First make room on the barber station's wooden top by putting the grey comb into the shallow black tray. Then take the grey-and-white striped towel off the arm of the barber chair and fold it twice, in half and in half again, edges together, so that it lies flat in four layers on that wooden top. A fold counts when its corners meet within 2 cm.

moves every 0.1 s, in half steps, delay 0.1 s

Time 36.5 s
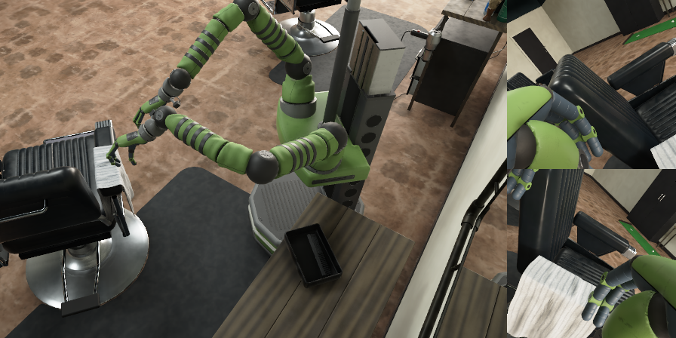C549 R401783551486599496404486476062t515496644i523573644m506573644e495690619 L388776499473596492591529528040t515486647i523432644m506432644e510736456

R376542532496496511500t500511502i500497500m500497500 L413600548e427560568
R375542530498496513500t500511501 L416596545e431558571
R375542530498496513500t500511501 L429582537e444548565
R375542530498496513500t500504501i500496499m500497499 L446564528e458536552
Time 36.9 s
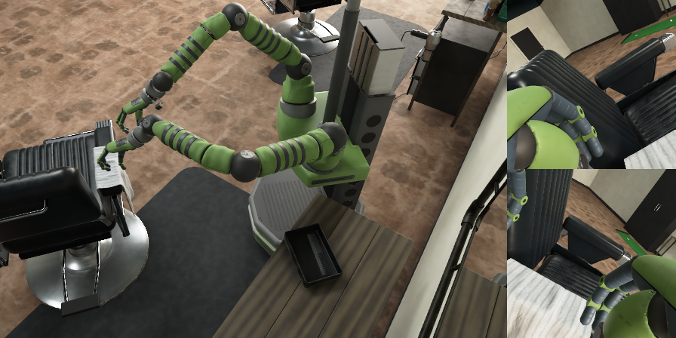C549 R380790557480598494406480474046t515508646i523568644m506569644e484700619 L374792507472596492591529529040t515486647i523432644m506432644e497748467

R377542529498498511500t500501500i500500499m500499500 L468538516
R383540528496498511500t500502500i500499500 L485520507
R403534523497498509500t500509501i499496500m500498500
R426524517497498509500t499500500i500501501m500501500
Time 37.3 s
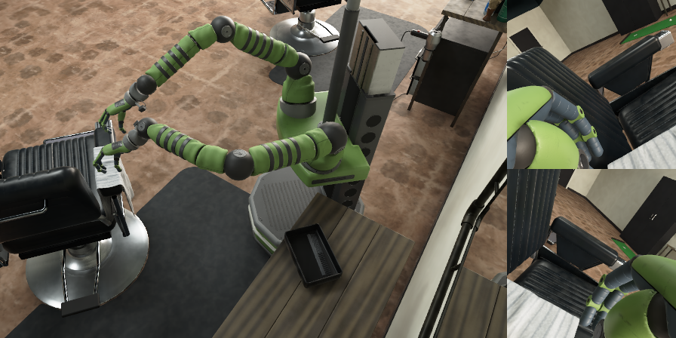C549 R358797563474596492408473472038t515514647i523566643m506567644e470718621 L368798510472596491591529528040t515486647i523432644m506432644e492753473

R457514508t499500499
R478508502
hold
Rt500499500
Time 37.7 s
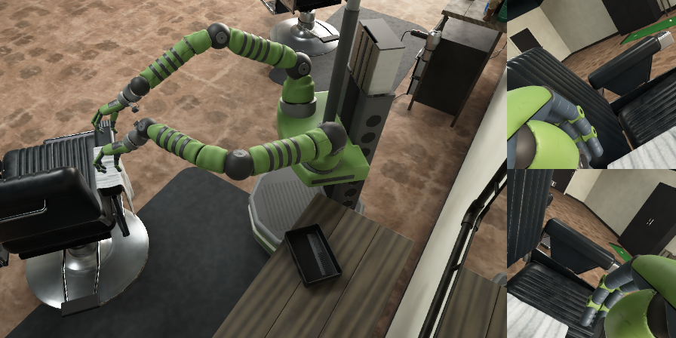C549 R352799564472596491408471472038t515515646i523568644m506568644e467722621 L368798510472596491591529528040t515486647i523432644m506432644e492753473

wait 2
R478510481499498504500 L475514496497500505500
R458518467498498511500 L453522496496500511500
R437530452496498515500 L430534494495500515500
R430536445495498519500 L421540491495500519500
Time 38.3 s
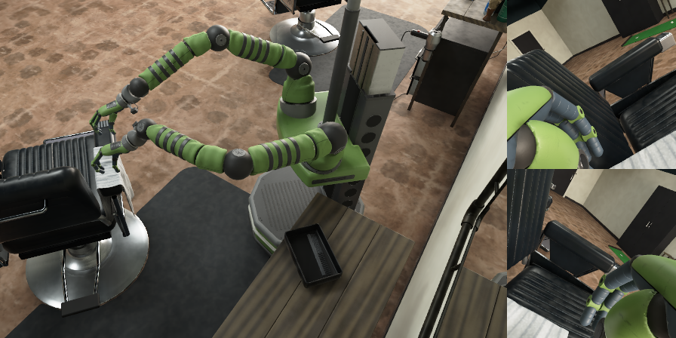C549 R350800562470595490409468472040t515513646i523568644m506568644e466726619 L365800510470595490591532528040t515486647i523432644m506432644e490754475

R435542450495500517500 L430546494495500517500
R448544460496500515500 L446548495496500513500e481540540
R463546476497500509500 L467548496
R475544484 L479544496
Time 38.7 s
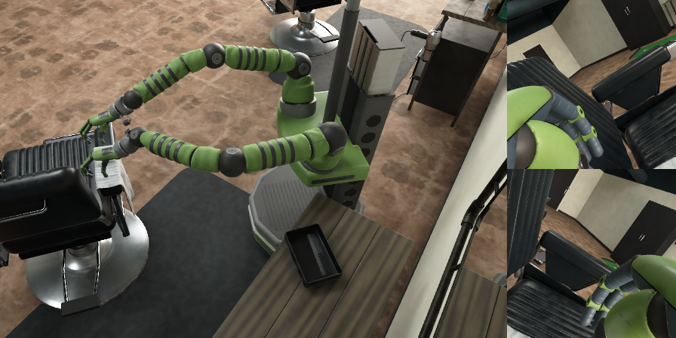C549 R339806554461591488413459473040t515513646i523568644m506568644e462741610 L353806509461591488587541527040t515486647i523432644m506432644e486761483

R484534493 L489532496
hold
R493506495
hold
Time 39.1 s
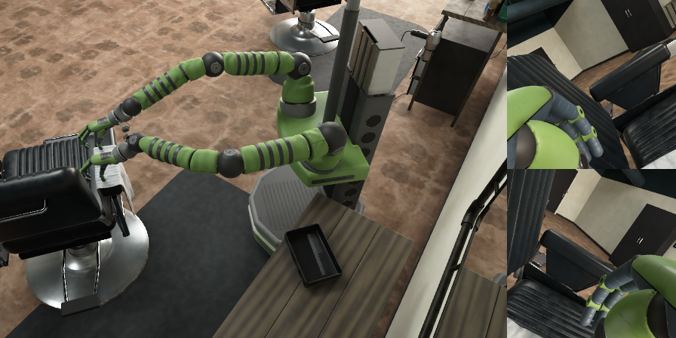C549 R336812553460591487414458473040t515513646i523568644m506568644e461748608 L350811509460591487587542527040t515486647i523432644m506432644e484765486

L498506498
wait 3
R495508497 L498508498
R494512499 L498510498
R494514499 L498512498500498500500
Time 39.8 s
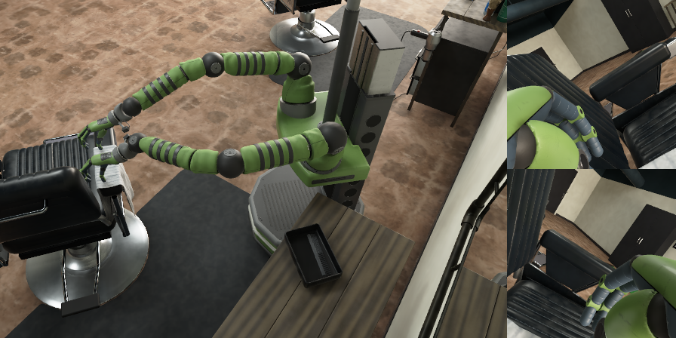C549 R336811552459590487414457473040t515513646i523568644m506568644e461748608 L350812509460591487587542527040t515486647i523432644m506432644e484765486

R494512499 L500510498
R495512497 L500510498
R497512496 L500510498
R506512499 L508510501t500502499
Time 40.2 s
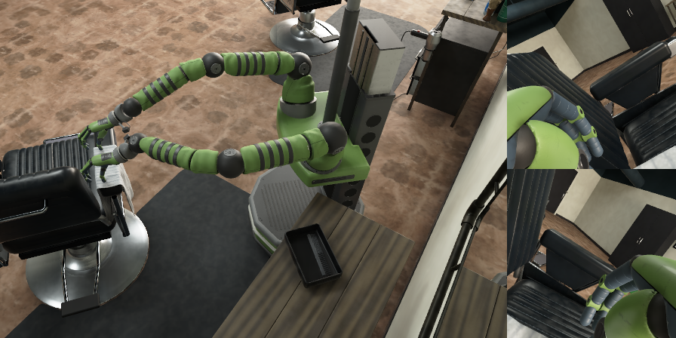C549 R337812553459590487414457473039t515514646i523568644m506568644e461748608 L351812509460591487586542528039t515486647i523432644m506432644e484766486

R514510502t501498500 L519510505
R523510506t501496500 L528508507
R528510507 L532508509t499504499
R528508511502500498500t501494499 L532508509
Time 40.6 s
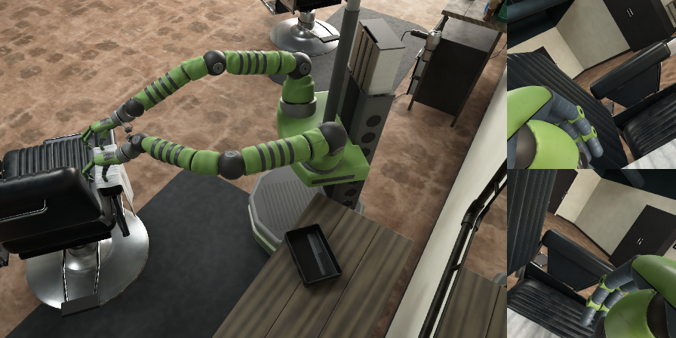C549 R340813553459590487414457472036t515518647i523568644m506568644e467740600 L354812510460591487586543528038t515484646i523432644m506432644e486764482

R529508513t500492499 L532508509t499505499
R527508514t500492499 L532508509t500506499
R526508512t500492499 L532508509
R517508507 L521510504t500506499
